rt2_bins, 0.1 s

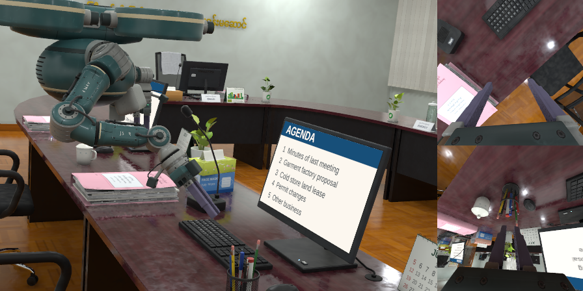R 214 -505 238, 53 -45 -72, 65 76 0, 16. L 236 158 290, 1 -9 -100, -62 -78 6, 80. Camera -398 -1764 656, 43 89 -18, 90 -42 8

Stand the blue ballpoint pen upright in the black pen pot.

1 128 128 128 128 128 128 205 128 128 128 128 128 128 0
